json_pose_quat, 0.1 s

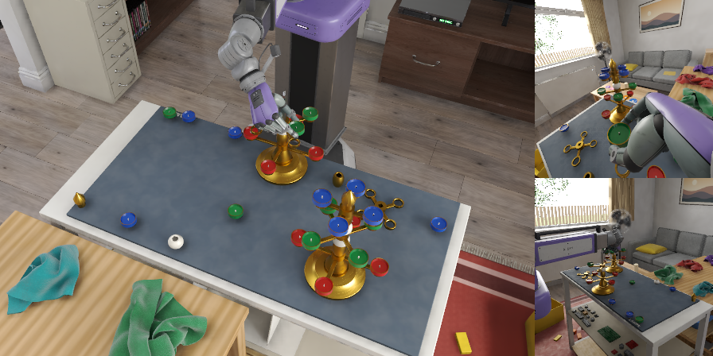R 589 329 256, -32 63 -71, 89 46 1, 17, tips 15 19 122, 15 70 123, 7 32 71, -8 29 65, -17 31 56. Base. Camera 1427 774 1163, -56 -35 -76, -53 85 0
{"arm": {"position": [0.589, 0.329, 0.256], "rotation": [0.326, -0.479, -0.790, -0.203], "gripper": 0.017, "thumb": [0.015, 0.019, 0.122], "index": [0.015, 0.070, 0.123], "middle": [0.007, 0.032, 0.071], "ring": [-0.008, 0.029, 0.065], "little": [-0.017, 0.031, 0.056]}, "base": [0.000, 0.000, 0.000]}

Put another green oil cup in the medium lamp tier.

{"arm": {"position": [0.592, 0.259, 0.243], "rotation": [0.336, -0.445, -0.809, -0.185], "gripper": 0.002, "thumb": [0.017, 0.034, 0.118], "index": [0.016, 0.057, 0.121], "ring": [-0.008, 0.029, 0.064], "little": [-0.017, 0.031, 0.057]}}
